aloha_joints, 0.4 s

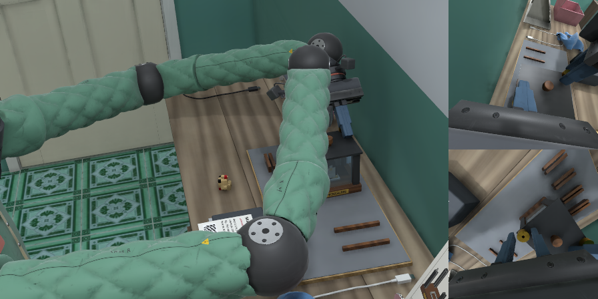R joints 93 8 -83 81 -89 97 -81, 800 188 920, 0 0 -100, 43 90 0, 33. L joints 71 48 -58 84 -64 76 -56, 899 250 917, 5 -77 -64, -100 -6 0, 0. Torso joints 492. Camera 518 -1003 1732, 6 84 -54, 99 -14 -9
[1.240, 0.831, -1.011, 1.463, -1.124, 1.325, -0.971, 0.00, 1.615, 0.135, -1.448, 1.412, -1.560, 1.699, -1.418, 0.30, 0.492]

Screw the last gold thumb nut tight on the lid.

[1.239, 0.831, -1.012, 1.463, -1.126, 1.326, -0.971, 0.00, 1.614, 0.135, -1.447, 1.413, -1.560, 1.699, -2.257, 0.30, 0.492]
